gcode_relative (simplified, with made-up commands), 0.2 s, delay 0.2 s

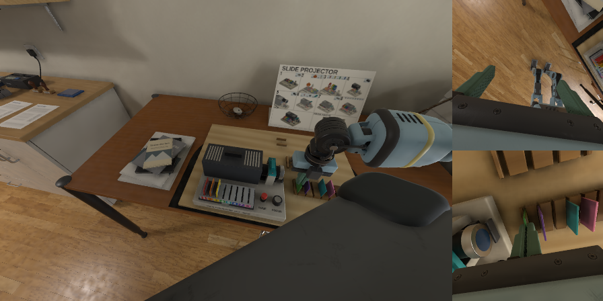R 328 -383 65, 0 0 -100, -58 -81 0, 2. L 397 304 401, 0 0 -100, 0 -100 0, 110. Base. Head -24 47. Camera 180 -33 521, 62 -28 -73, -41 -91 0

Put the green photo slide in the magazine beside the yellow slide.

T1 G91 G1 X0.7 Y0.8 Z42.8 A0.0 B0.0 C0.0 S3.4
